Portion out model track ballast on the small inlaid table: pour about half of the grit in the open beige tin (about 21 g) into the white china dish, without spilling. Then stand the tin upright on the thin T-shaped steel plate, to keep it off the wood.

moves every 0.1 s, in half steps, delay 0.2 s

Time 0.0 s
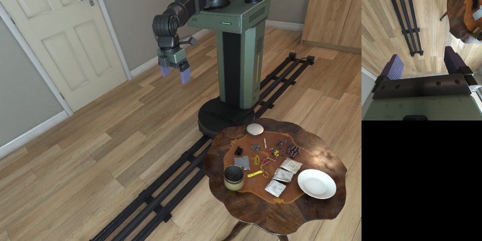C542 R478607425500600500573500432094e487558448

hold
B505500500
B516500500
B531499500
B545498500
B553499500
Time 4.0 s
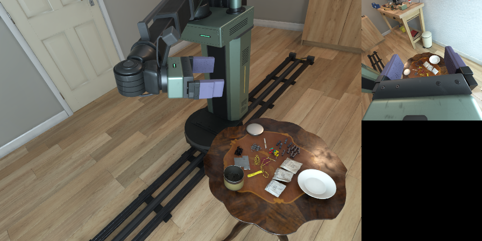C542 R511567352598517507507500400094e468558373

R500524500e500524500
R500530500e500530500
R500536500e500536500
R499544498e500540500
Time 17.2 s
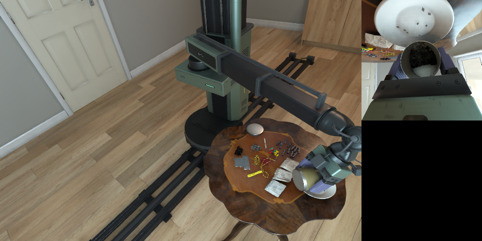C542 R573666339443582492513500401068e590626365

R502490499499500508500
R504482499497500517500
R506476501498500521500
R504474499497500524500
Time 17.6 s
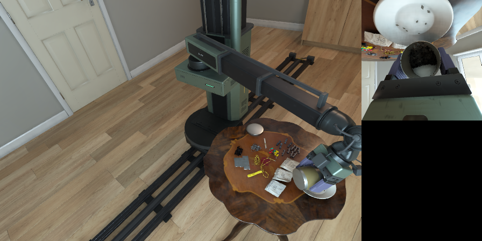C542 R573665339439579492513500401068e591626365

R504472499496500522500
R506474501498500521500
R504478502499500516500
R503484500498500511500
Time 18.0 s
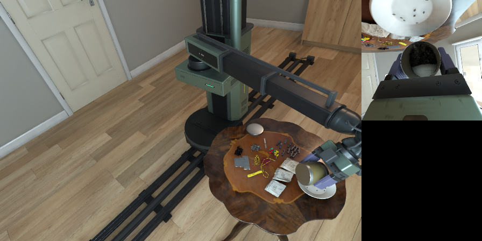C542 R575659339427568490513500401068e597626366

hold
R500498500500500503500
hold
hold
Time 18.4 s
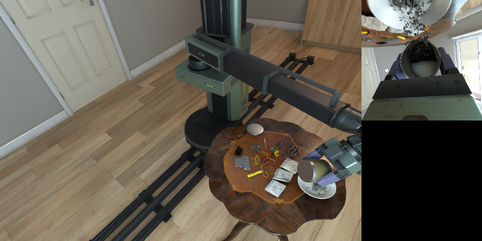C542 R575656339422562490513500401068e600626366

hold
hold
R500500500
hold
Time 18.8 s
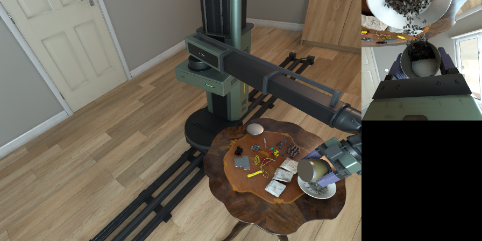C542 R575656339422562489513500401068e600626366

hold
hold
hold
hold
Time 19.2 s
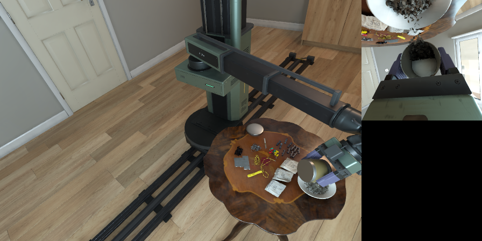C542 R575656339422562489513500401068e600626366

hold
hold
hold
hold
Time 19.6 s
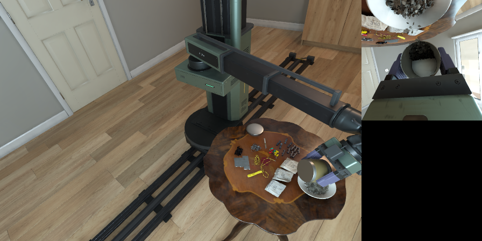C542 R575656339422562489513500401068e600626366

hold
hold
hold
hold
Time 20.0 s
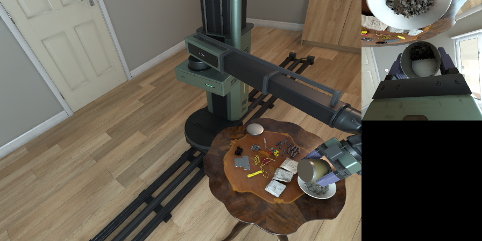C542 R575656339422562489513500401067e600626366

hold
hold
R517500503
R527500503
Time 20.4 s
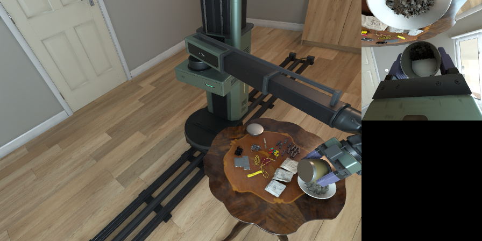C542 R575656339422562489513500401067e600626366

R506500501
R479500498
R479500498
hold
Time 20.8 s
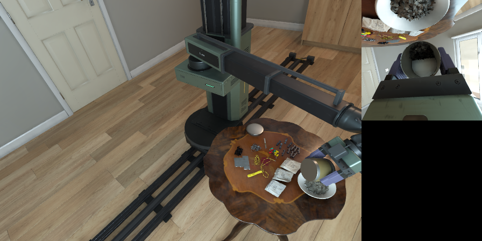C542 R577656340422562489513500401068e603626366

hold
hold
hold
hold
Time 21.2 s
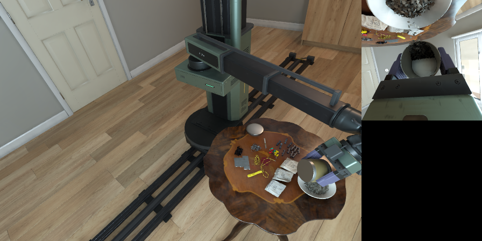C542 R575656339422562489513500401068e600626366

hold
hold
hold
hold
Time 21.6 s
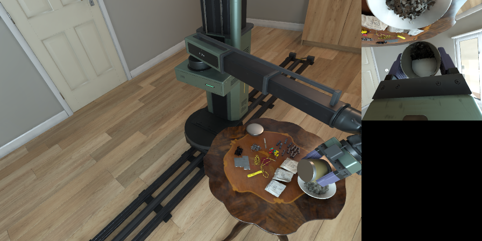C542 R575656339422562489513500401068e600626366

hold
hold
hold
hold
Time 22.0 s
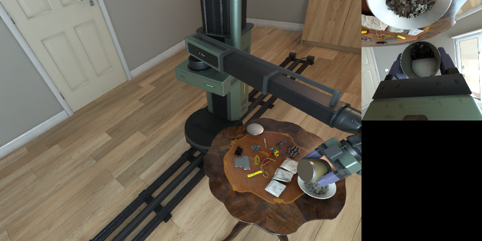C542 R575656339422562489513500401067e600626366

hold
R500496500
R500484500e500484497
R500466500e500468497
R500454500502502499500e500458497
